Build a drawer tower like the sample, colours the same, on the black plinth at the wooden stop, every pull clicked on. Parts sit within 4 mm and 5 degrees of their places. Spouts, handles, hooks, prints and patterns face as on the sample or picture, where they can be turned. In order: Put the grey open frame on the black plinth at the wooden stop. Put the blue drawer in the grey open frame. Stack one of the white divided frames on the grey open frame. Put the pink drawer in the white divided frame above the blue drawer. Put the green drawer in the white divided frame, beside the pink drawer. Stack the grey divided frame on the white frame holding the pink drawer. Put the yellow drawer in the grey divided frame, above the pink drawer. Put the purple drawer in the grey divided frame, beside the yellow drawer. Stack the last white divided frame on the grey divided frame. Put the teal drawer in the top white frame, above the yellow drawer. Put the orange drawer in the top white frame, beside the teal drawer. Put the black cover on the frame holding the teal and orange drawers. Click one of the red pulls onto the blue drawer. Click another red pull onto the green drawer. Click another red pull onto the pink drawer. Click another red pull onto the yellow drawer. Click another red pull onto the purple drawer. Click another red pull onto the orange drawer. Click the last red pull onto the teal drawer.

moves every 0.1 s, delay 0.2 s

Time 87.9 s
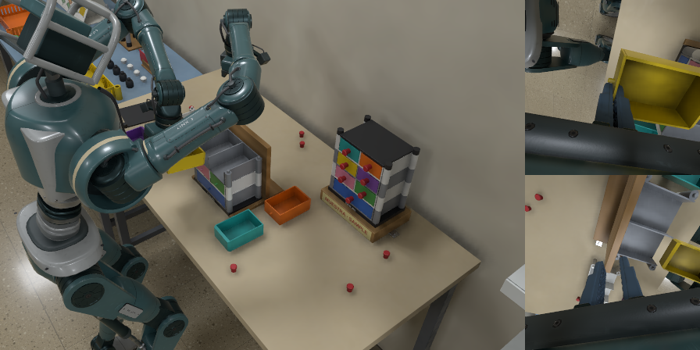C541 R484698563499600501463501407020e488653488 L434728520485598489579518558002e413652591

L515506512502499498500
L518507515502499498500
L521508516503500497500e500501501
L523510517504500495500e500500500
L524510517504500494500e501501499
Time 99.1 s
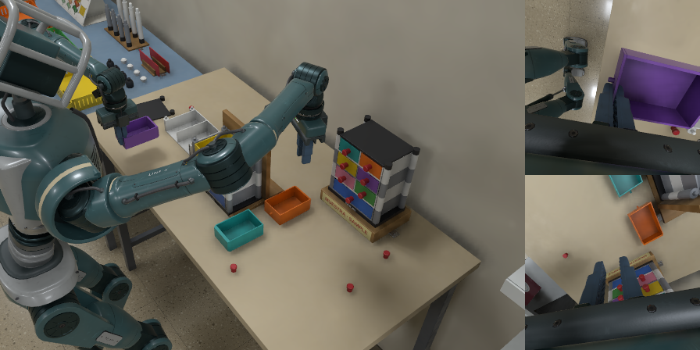C541 R525698495500600501468499595020e483652433 L395746566499600498581502558002e334676607

L529486451497500503500
L528487450497499503500
L528487451497499503500e557488474
L529486452497500503500
L531486454497500503500
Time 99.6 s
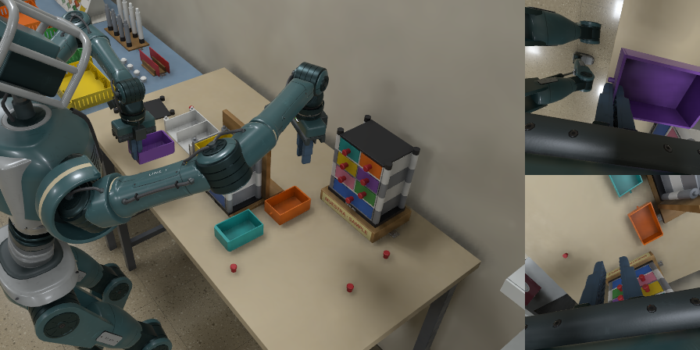C541 R525698495500600501468499595020e483653433 L411739540493600495580508559002e371669602

L533487456498500502500
L536487457498500502500
L537487460
L538488466498500501500
L536491473
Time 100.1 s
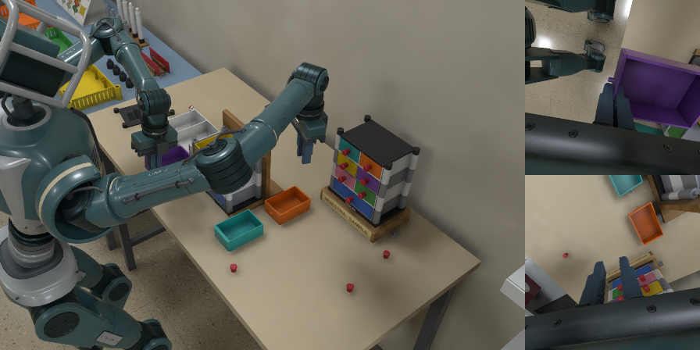C541 R525698495500600501468499595020e483652433 L429732515487599491579516559002e397666583

L528495485499500500500
L518499496
L509500501
hold
hold
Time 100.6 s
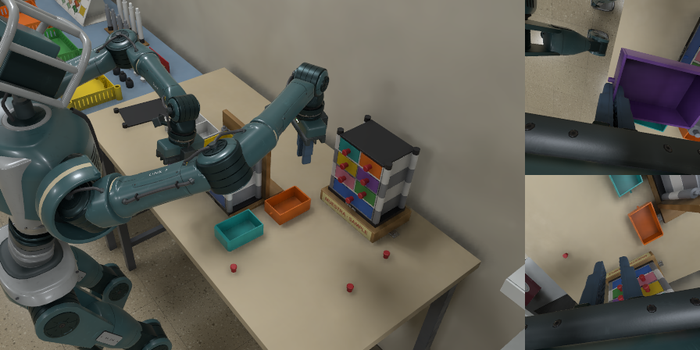C541 R525698495500600501468499595020e483652433 L446728503486598489579518558002e409667569

hold
hold
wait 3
L505502504
L511504508501500500500
L515506511502500499500
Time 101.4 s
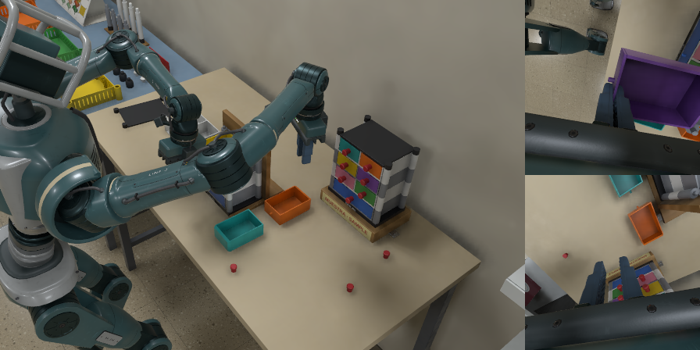C541 R525698495500600501468499595020e483652433 L447728503486598489579518558002e409667569

L518507514502500498500
L521509516503500496500
L524510517503500495500
L524510517504500494500
L524510517505500494500
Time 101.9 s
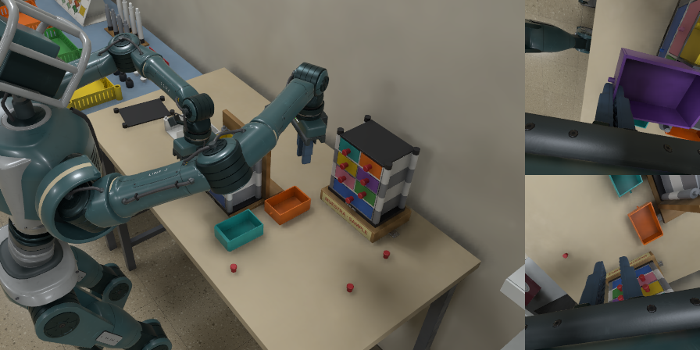C541 R525698495500600501468499595020e483652433 L456732511490599493580512559002e410669568

L523510516504500495500
L521509515503500496500
L516507512502500497500
L511504508
L508502506
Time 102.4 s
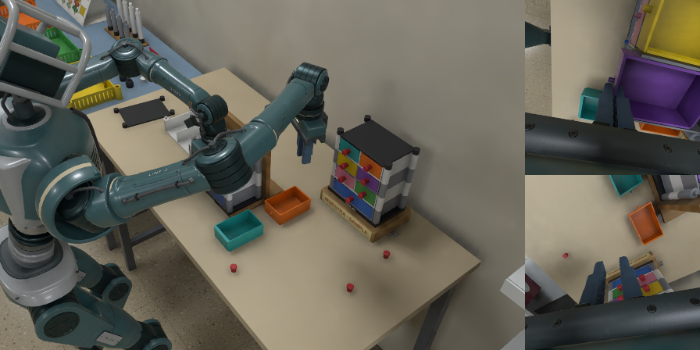C541 R525698495500600501468499595020e483652433 L469737519499600499581501559002e411672567

L506501504
L503501502
hold
hold
L502501501500500500514
hold
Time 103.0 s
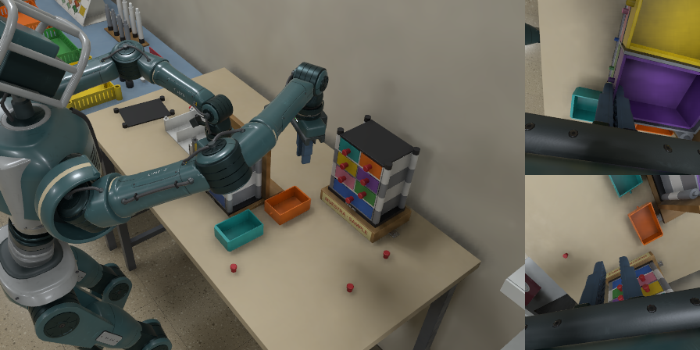C541 R525698495500600501468499595020e483652433 L472738521500600500581501559002e412673566

L501501501
hold
L499498500
L500493500
L500486500500500500510
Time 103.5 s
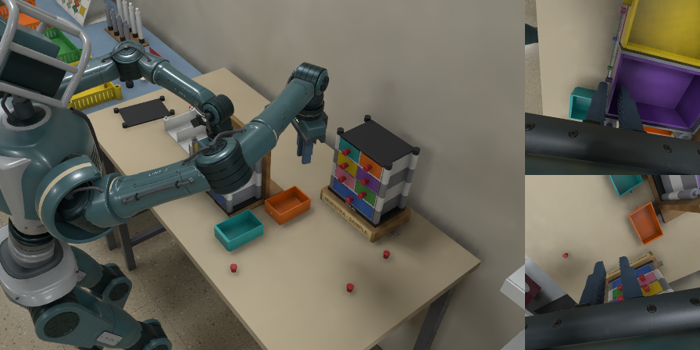C541 R525698495500600501468499595020e483652433 L472738522500600500581501559016e412673566

L500479500500501500500
L498475503500503500500
L494478513500509500500e491485510
L489483524500514500500
L483486537499517500500
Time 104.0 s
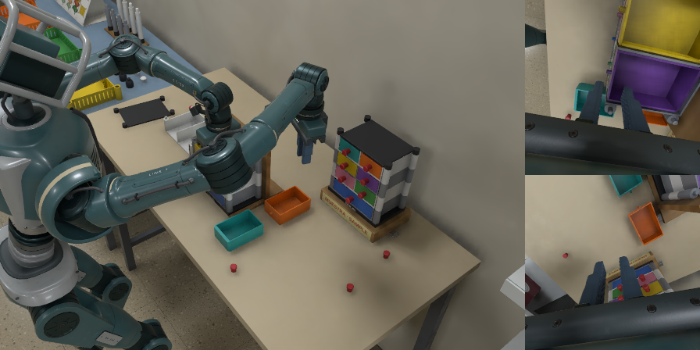C541 R525698495500600501468499595020e483652433 L472728523500600500583500556026e411669566

L478488547499520499500
L475489552500521499500
L475493552500522500500
L476498552500525500500
L476505552500528500500
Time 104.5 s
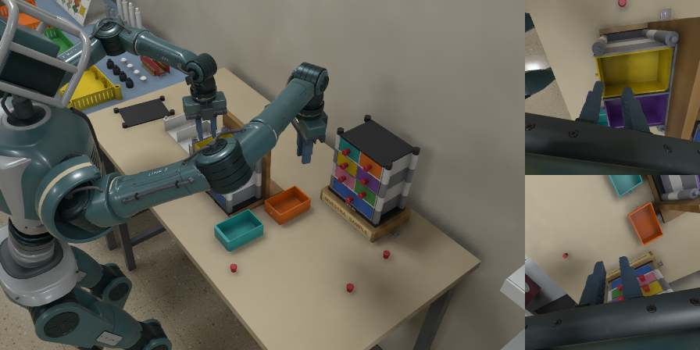C541 R525698495500600501468499595020e483652433 L461721546501600499597499523026e397665583

L476513551501532500500
L478520550501533500500
L480525548501532501500
L480530547501530501500e472514515
L481532546501528501500
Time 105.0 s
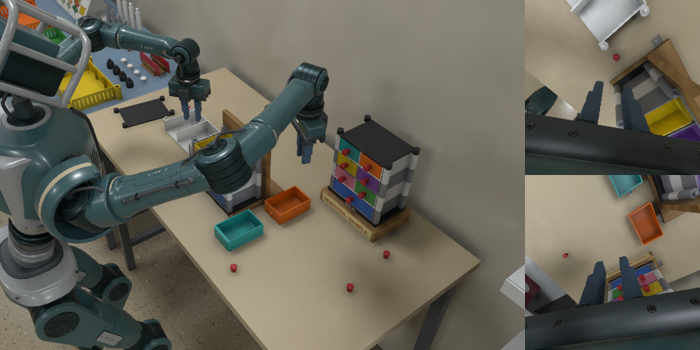C541 R525698495500600501468499595020e483652433 L448727574502600498594498467026e378671599

L482532544501525501500
L484532540501523501500
L487530533500520500500
L491523520500515500500
L496516510501510500500
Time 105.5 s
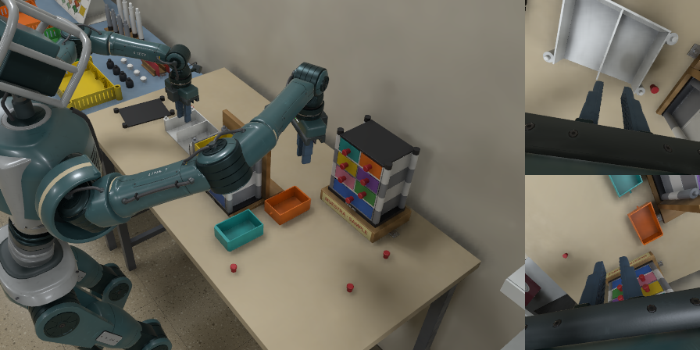C541 R525698495500600501468499595020e483652433 L438745597500600499568499427026e365680605

L499508503
L500502501500501500500
L500500500
hold
hold
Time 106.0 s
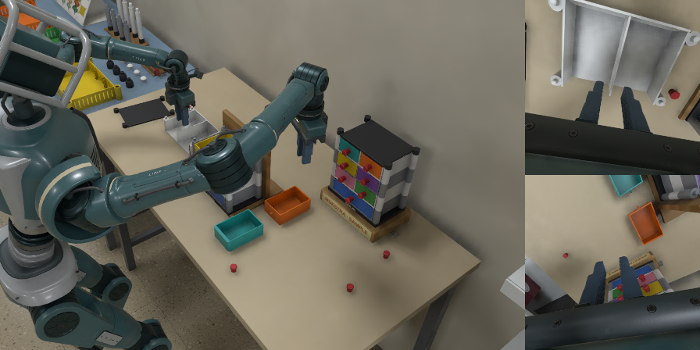C541 R525698495500600501468499595020e483652433 L437751602500600499559499419026e362683606

hold
L500500499
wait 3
L500507500
L500515500
L500526500
L501531500
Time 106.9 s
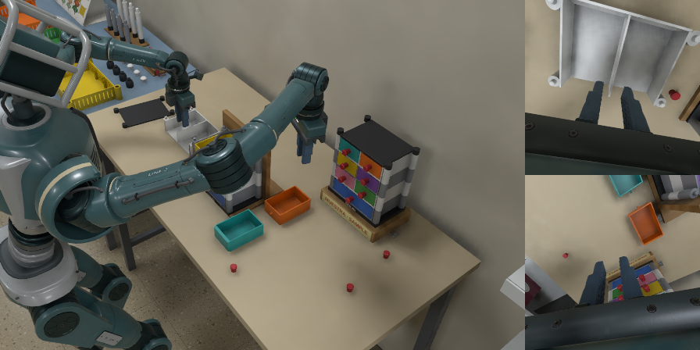C541 R525698495500600501468499595020e483652433 L436753601500600499559499419026e362684606

L501529500
L500521500
L500513500
L500508500
L500504500
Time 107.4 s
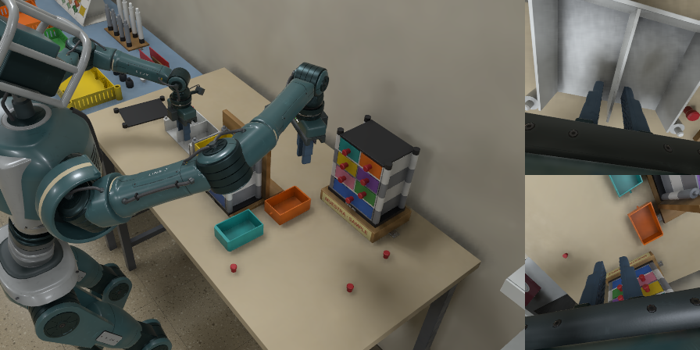C541 R525698495500600501468499595020e483652433 L437766601500600499559499419026e364690605

hold
hold
L500500500500500500474
hold
hold
hold
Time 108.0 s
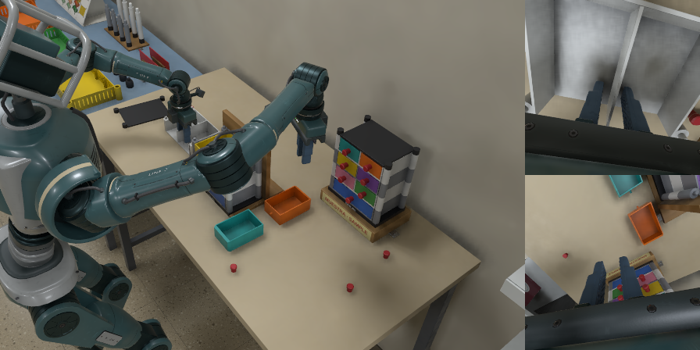C541 R525698495500600501468499595020e483652433 L437768601500600499559499419023e365691605

hold
hold
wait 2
L500496500
L500490500
L500479500
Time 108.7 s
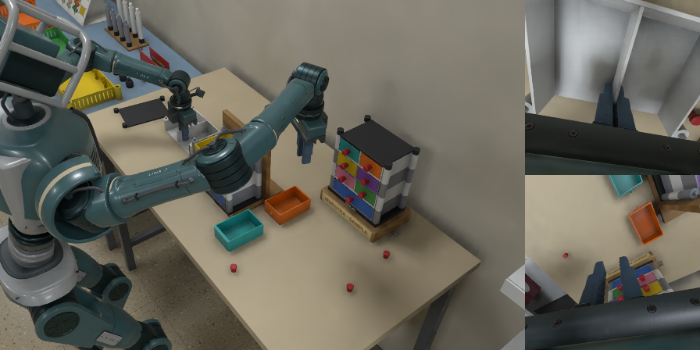C541 R525698495500600501468499595020e483652433 L437768601500600499559499419002e365691605

L500468500e496483502
L500467500
L500476500
L500486500
hold
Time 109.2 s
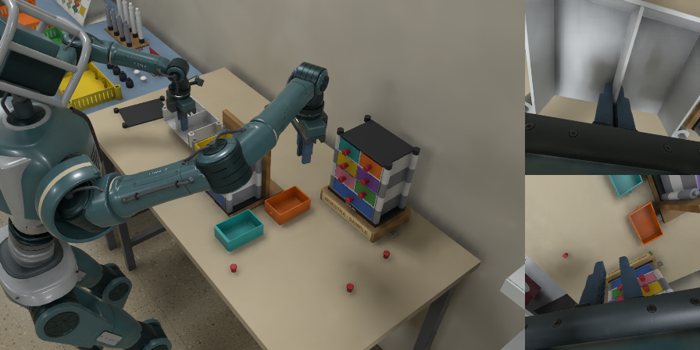C541 R525698495500600501468499595020e483652433 L437756601500600499559499419002e363685606

hold
hold
hold
L499494497
L496487492
L493476485
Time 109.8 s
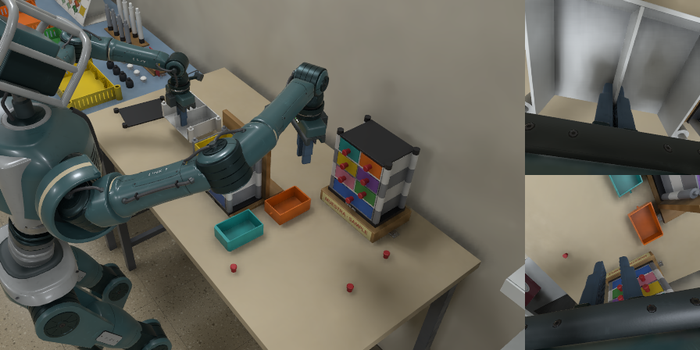C541 R525698495500600501468499595020e483652433 L437752601500600499559499419002e363684606

L490466478
L489459472
L488456469
L491456466e499477497
L495458462
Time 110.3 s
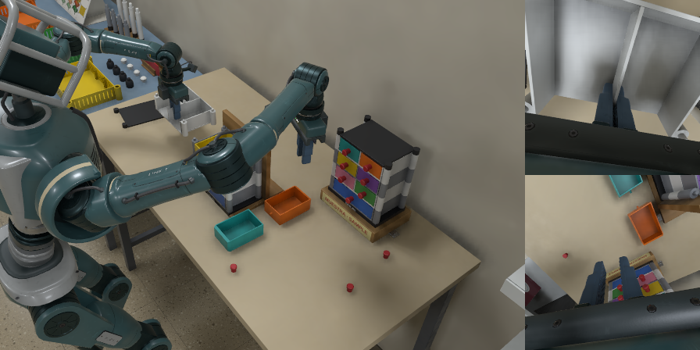C541 R525698495500600501468499595020e483652433 L432738592500600500559499419002e358678607

L503464458
L511471455
L521480454
L529487454
L535493456e546489475
